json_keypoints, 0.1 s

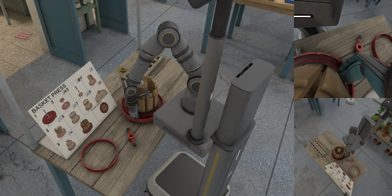R 297 172 69, 31 -56 -77, -42 64 -64, 8, tips 13 29 104, 17 49 104, 3 51 105. Base. Camera -390 820 1108, 49 -52 -70, -73 -69 0
{"arm": {"points": [260.2, 239.1, 160.7, 302.7, 162.6, 77.4, 291.0, 180.6, 59.6], "thumb": [12.7, 29.2, 104.4], "index": [17.1, 48.6, 103.9], "middle": [3.4, 50.9, 104.6]}, "base": [0.0, 0.0, 0.000]}

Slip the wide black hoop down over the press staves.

{"arm": {"points": [260.2, 239.1, 160.6, 303.8, 161.0, 79.0, 290.0, 182.1, 58.0], "thumb": [12.7, 26.5, 104.4], "index": [17.1, 49.9, 104.0], "middle": [3.4, 52.9, 104.6]}, "base": [-0.1, -0.1, 0.000]}
